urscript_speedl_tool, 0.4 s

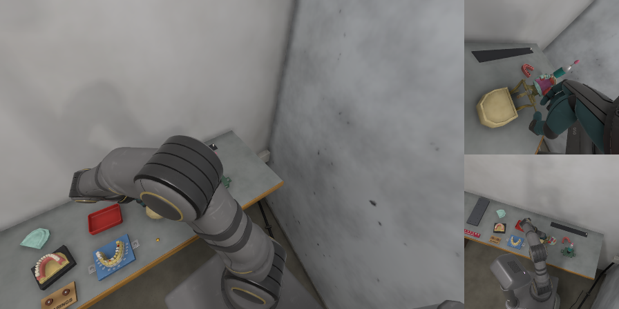R -236 569 330, 2 100 -3, 75 0 67, 8, tips 14 24 90, 15 54 92, 5 36 62. Base. Head -39 48. Camera 688, 0 74 68, 100 0 0

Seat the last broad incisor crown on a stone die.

speedl(in_tool([0.091, 0.194, -0.146, -0.08, -0.10, -1.40]), a=5)
rq_move(229)
set_thumb([0.000, 0.000, 0.000])
set_index([0.000, 0.000, 0.000])
set_middle([0.000, 0.000, 0.000])
set_base([0.000, 0.000, 0.000])
set_head([0.00, 0.00])
